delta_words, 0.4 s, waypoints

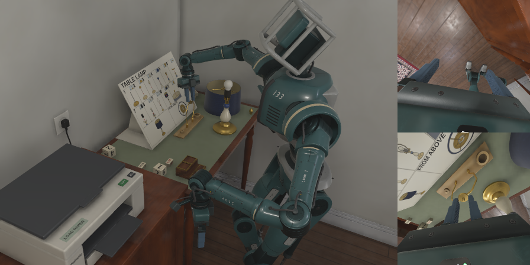R -6 997 1902, 12 98 -17, 82 -1 58, 22. L 37 1005 974, 0 100 -1, -13 1 99, 110. Base. Camera 1885, 2 54 84, 100 -4 0

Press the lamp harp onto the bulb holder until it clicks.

R right 1 down 5 near 1 tipaway 0 close 22 L right 0 B500500500
